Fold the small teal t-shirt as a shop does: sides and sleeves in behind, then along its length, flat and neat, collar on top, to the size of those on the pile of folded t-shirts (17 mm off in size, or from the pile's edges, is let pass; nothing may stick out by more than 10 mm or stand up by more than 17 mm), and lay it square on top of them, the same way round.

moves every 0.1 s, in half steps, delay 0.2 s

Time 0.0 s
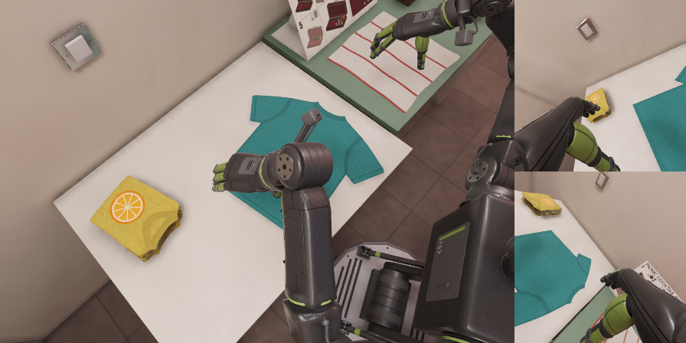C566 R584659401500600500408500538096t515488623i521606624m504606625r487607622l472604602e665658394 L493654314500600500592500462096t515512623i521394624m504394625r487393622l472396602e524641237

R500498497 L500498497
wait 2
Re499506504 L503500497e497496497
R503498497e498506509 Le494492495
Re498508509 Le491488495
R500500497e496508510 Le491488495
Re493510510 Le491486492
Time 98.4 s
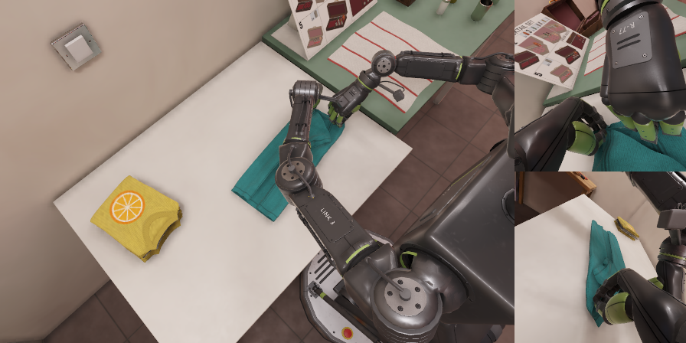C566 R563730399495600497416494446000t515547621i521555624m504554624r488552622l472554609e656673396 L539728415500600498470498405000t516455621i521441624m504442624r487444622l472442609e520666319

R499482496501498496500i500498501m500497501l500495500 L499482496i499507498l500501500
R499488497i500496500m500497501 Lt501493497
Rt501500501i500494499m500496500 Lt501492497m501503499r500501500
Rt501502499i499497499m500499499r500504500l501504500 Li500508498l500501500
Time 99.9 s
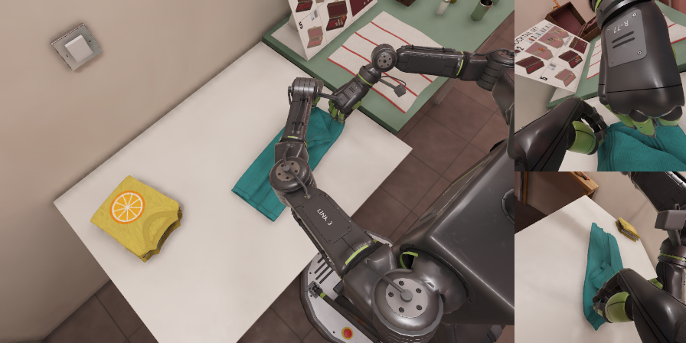C566 R563725400496600497417495445000t514543624i521553626m504551625r487551622l473553609e656670397 L539724414500600500469500405000t516455622i521442625m504443625r487446622l472444609e517664318

R515488513495498509500t500492500i500506500m500507500r500506500l500506500
R517490512493496508500t500493500i500506500m500506500r500506500l500506500
R517492514493496510500t500494500i500506500m500505500r500505500l500506500 L499496496
R515494513493496510500t500494500i500506500m500505500r500506500l500506500 L499494496503502499500
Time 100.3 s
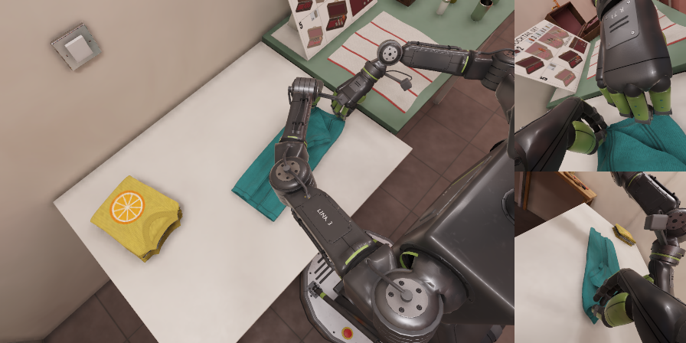C566 R566723403490599493419488443008t515536624i521558625m504559625r488559621l473560609e659670397 L539724414500600500469500405000t516455622i521442625m504443625r487446622l472444609e517664318

R515494513492496512500t500495500m500504500l500505500 L498492493504504499500
R513496512492494512500t500494500i500506500m500506500r500506500l500506500 L498490493504504499500
R513498512492494512500 L497484491504502499500
R513500512490496512500t500494500i500506500m500506500r500506500l500505500 L497480491505502497500
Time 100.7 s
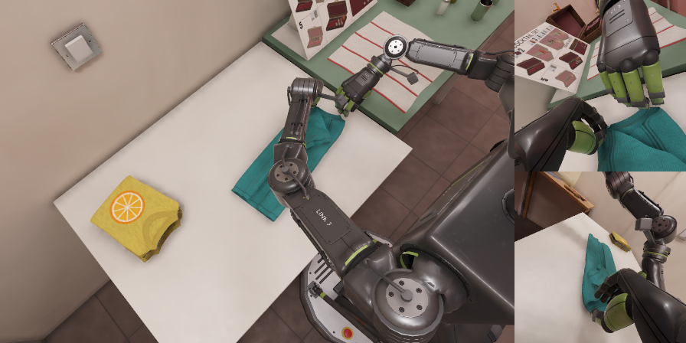C566 R569722405483598487422478442019t515530624i521564625m504564625r487565621l473567609e661671396 L539723414500600501467501406000t516455622i521442625m504443625r487446622l472444609e515664318

R513500512490496512500 L497476489505504497500
R512500510492496512500t500495500i500505500m500505500r500505500l500505500 L497476489
R508498507493496510500 L495474488503504499500
R508500507493496510500t500496500i500504500m500504500r500504500l500504500 L496474486503504499500
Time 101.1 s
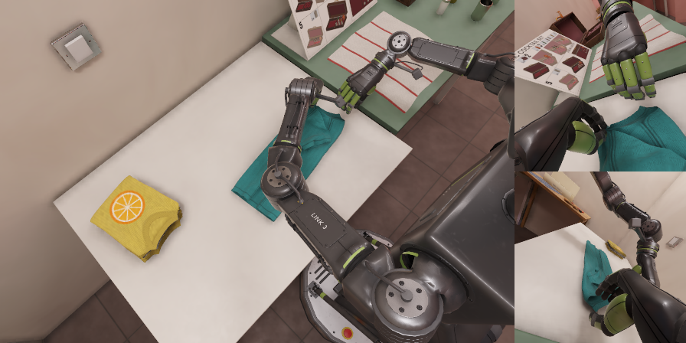C566 R572722409473594478427466441033t515523624i521571625m504571625r487571622l473573609e661673394 L538719412502600505465505407000t516455622i521442625m504443625r487446622l472444609e511664315

R506502506493496508500l500503500 L498476487503502499500
R505502504493496508500t500496500i500503500m500503500r500503500l500503500 L495476488503502499500
R504500501494496506500 L497478491503502499500
R504502501496498505500 L497480491503502499500
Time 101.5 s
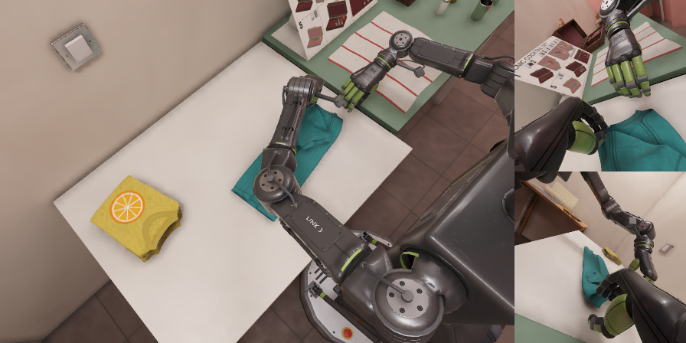C566 R573723410467590472431457441041t515519624i521575625m504575625r487576622l472578609e659676394 L537714410503600507463507407000t516455622i521442625m504443625r487446622l472444609e507662312

R502498501
R501498498 L499494496
hold
hold
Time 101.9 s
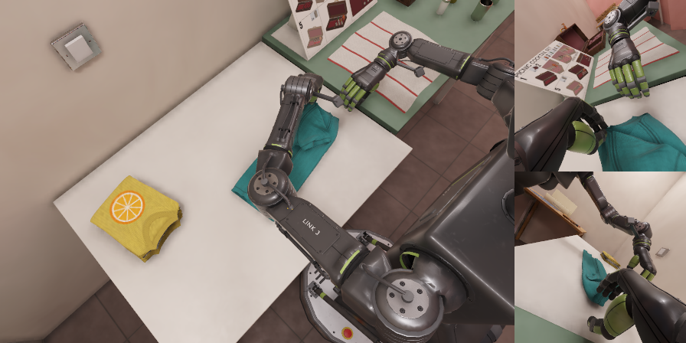C566 R573723411465588469434453442045t515517624i521577625m504577625r487577622l472579609e658676394 L537711409503600508462509408000t516455622i521442625m504443625r487446622l472444609e505662311

hold
R497498497500498500500 L499494496
R494498498m500501500r500501500l500501500 L498490493502500501500
R491500501499498502500 L497486491503502499500
R489500501499496502500 L497486491503502499500
R489498501 L497484491503502499500
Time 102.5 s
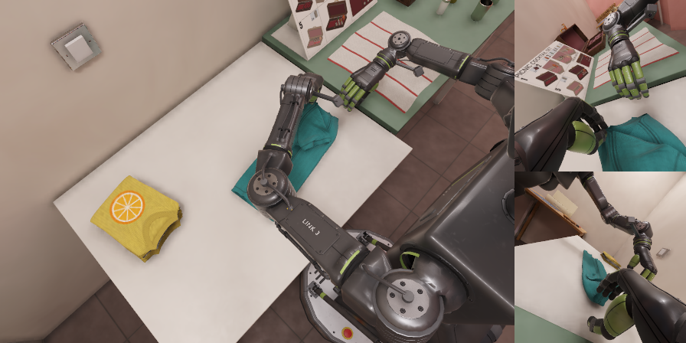C566 R573723411465588469434453441045t515517624i521577625m504577625r487577622l472579609e657677394 L537711409503600508462509408000t516455622i521442625m504443625r487446622l472444609e505662311

R487498500497496501500t500499500i500501500l500501500 L497482491503504499500
R487500502497496501500 L495482490503504499500
R487500502499496502500m500501500r500501500 L495482490503502499500
R489500503 L497484491503502499500
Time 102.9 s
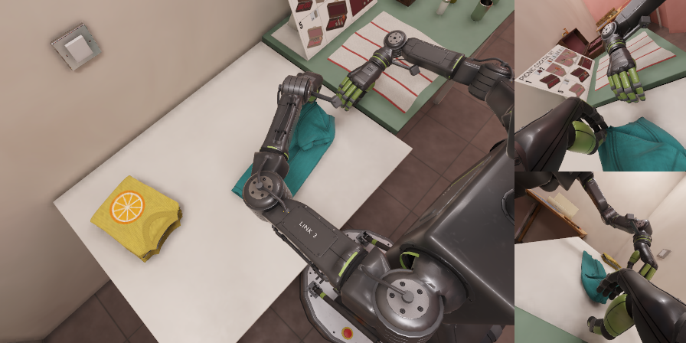C566 R570724412465587466437451440046t515516624i521577625m504578625r487578622l472580609e651678395 L536707407505599510459511409000t516455622i521442625m504443625r487446622l472444609e502661308

R489500501500498500500 L497486491503502499500m500503498
R492498499500496500500 L497486491503502499500
R492498499 L498488493m500503499
L500492494
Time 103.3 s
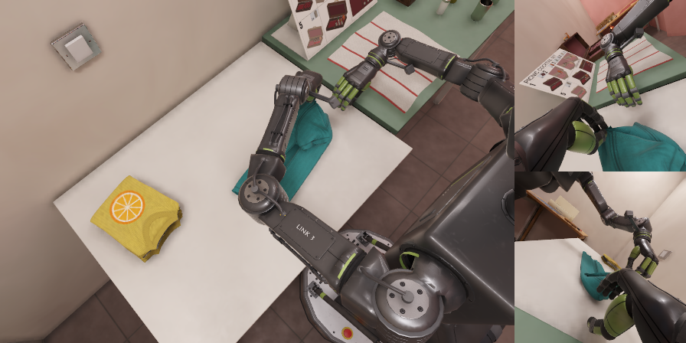C566 R568724413465587465438451439047t515516624i521578625m504578625r487579621l472580610e648678395 L535705406506599512458513410000t516455622i521442625m504443625r487446622l472444609e500661307

R499498497499500502500 L501496496500502500500
hold
R501498496500500500500
hold
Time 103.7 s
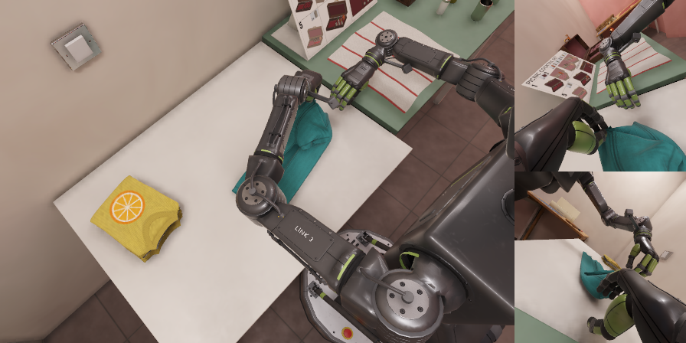C566 R566725413464586464440450438047t515516624i521578625m504578625r487579621l472580610e646679395 L535703406506599512457514411000t516455622i521442625m504443625r487446622l472444609e500660306

hold
R501496496501500498500 L501502498500498500500
R502494494503502497500 L504506501
R501494492506504495500 L505510504499498502500e509496511
R501494490506502494500 L505512504497498501500
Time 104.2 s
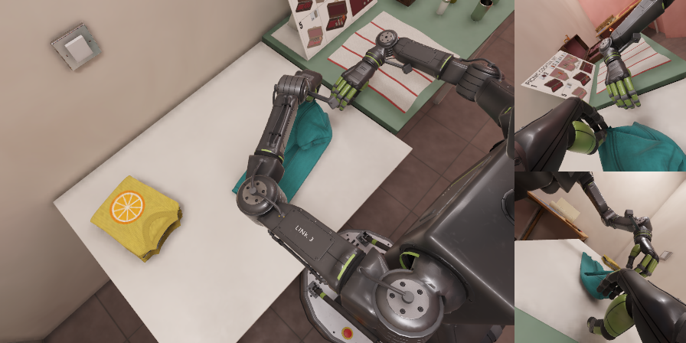C566 R567724413465587465439451438047t515516624i521578625m504578625r487579621l472580610e647678395 L535704406506599512458513410000t516455622i521442625m504443625r487446622l472444609e500661307

R501492490506502494500e513488504 L505512504497496501500
R501492492506504494500i500501500l500501500 L505514506497496501500
R501492490506504494500 L506516506
R504492489507504492500 L506518506497498501500
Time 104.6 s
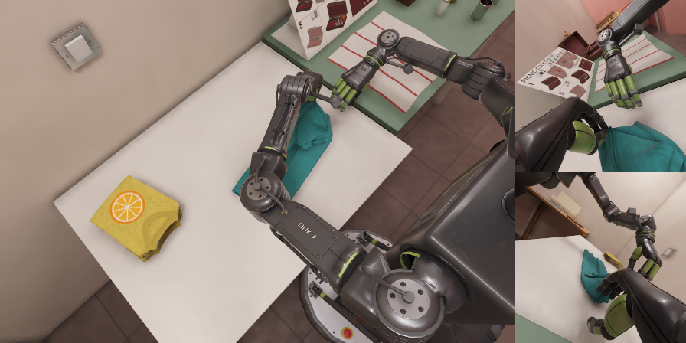C566 R567724412468590469436456437047t515516624i521578625m504578625r487579621l472580610e649677396 L536707407505599510459512409000t516455622i521442625m504443625r487446622l472444609e502660308

R502492488507504492500 L506520506497496503500
R501492490507504492500 L506520506497496503500
R502492488507504492500 L506520506497496501500
R502490488509504492500t500499500r500501500 L506518506497496501500
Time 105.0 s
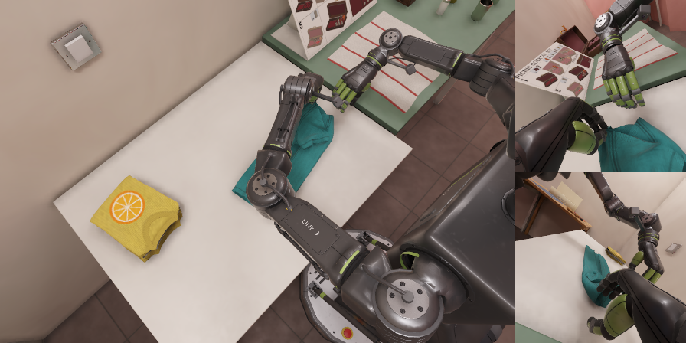C566 R568723411473593475431463437048t515516624i521579625m504578625r487579621l472581610e653675396 L537711409503600508461509408000t516455622i521442625m504443625r487446622l472444609e505662311

R502492488509504492500 L505518506496496501500
R501492490507504492500 L505520506496496501500
R501492490507504492500 L505520506497496503500
R501492490507504492500 L505518506497496503500
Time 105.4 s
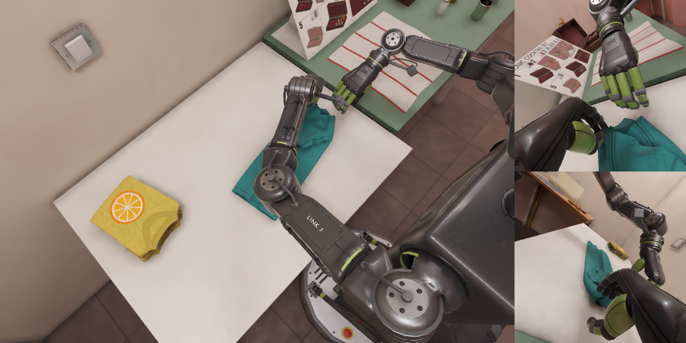C566 R568722409479596482427472438048t515515624i521579625m504578625r487579621l472581610e657672396 L538717412502600505464505407000t516455622i521442625m504443625r487446622l472444609e510663314

R503492490507504492500 L505516504
R503492490506504494500m500501500 L506516502497498501500
R501494490506502494500 L503514503497498501500
R501494492506502494500 L503512503497498501500
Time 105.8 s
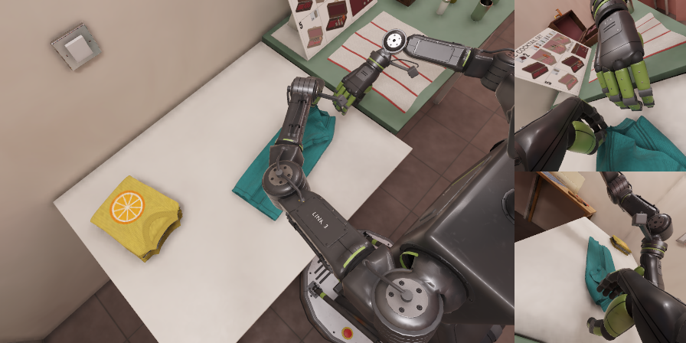C566 R569721408484598486424479439048t515515624i521579625m504578625r487579621l472581610e659670397 L539721413501600503466503406000t516455622i521442625m504443625r487446622l472444609e513664316

R501494492504502495500 L502510501497498501500
R500496494503502497500 L500508500498498499500
R500496494 L501504498
hold
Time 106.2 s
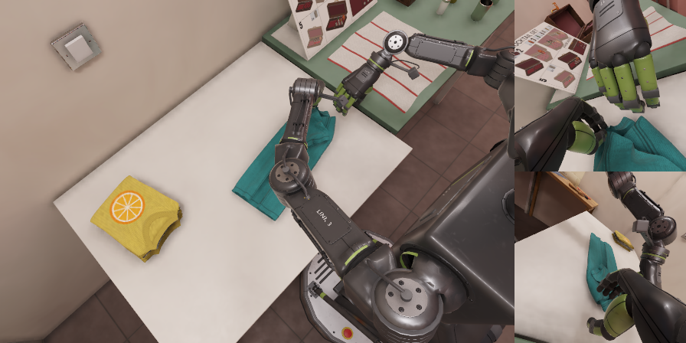C566 R569720406488599491422485439049t515515624i521579625m504579625r487579621l472581610e660669397 L540725414500600500468500405000t516455622i521442625m504443625r487446622l472444609e517665318

R501498498
hold
hold
R504498499501502498500 L499490496
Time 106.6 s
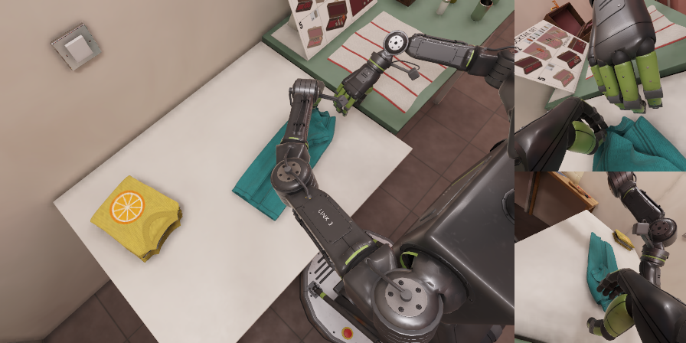C566 R569720406488599491422485440049t515515624i521579625m504579625r487579621l472581610e660669397 L540725414500600500468500405000t516455622i521442625m504443625r487446622l472444609e518665318

R510498501501504498500 L495480494502500501500
R516498503500506500500 L494474494502502501500
R516498503500506500500t501501500 L494474494503502499500
R518498504502508501500t501500500m500499500 L494472492503502499500
R517498505502508501500t500501500m501500500r500499500l500499500 L492472491503502499500
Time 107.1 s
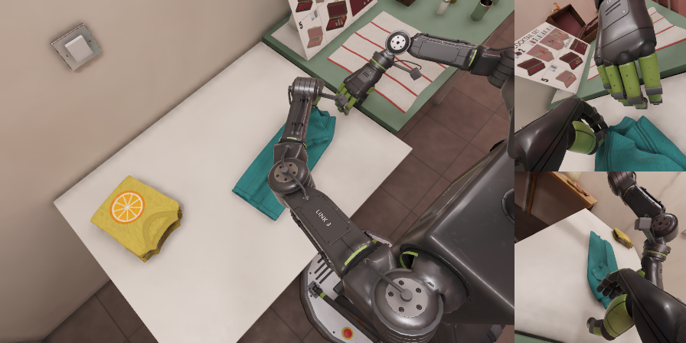C566 R571720407489599492420486442049t515515624i521579625m504579625r487579621l472581610e662668397 L539722414500600501467501405000t516455622i521442625m504443625r487446622l472444609e516664318

R517498505500508500500i500499500m500499500 L494470492504502499500e483484495
R517498505500508500500i500500501 L495470490504504499500e480478496
R518500504500510500500t500505500i500498500m500499500r500499500 L495470490503504499500e483482493
R518500504500510500500t500500501i500500501m501500500r500499500l500499500 L493472489503502497500e485490493
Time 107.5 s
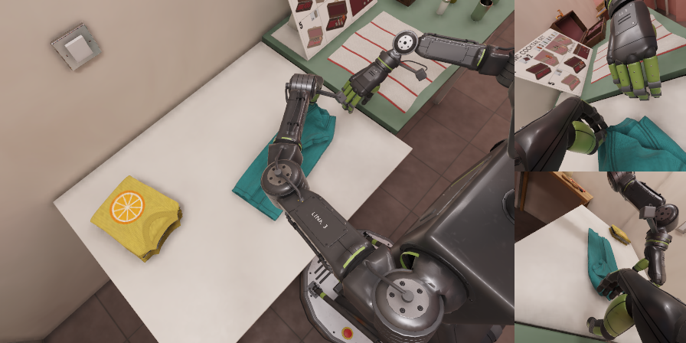C566 R576720409488599493416486447048t515516624i521578625m504579625r487579621l472581610e667666395 L537716413501600504466504406000t516455622i521442625m504443625r487446622l472444609e510660315

R516498503500510500500t500505500i500497500m500499500 L495472488505502497500
R515498500500510500500t500499500i500499500 L496474486504504499500
R511500497500510500500t500499500 L496476486503504499500
R509500499500508500500i500501500 L495478488503504499500
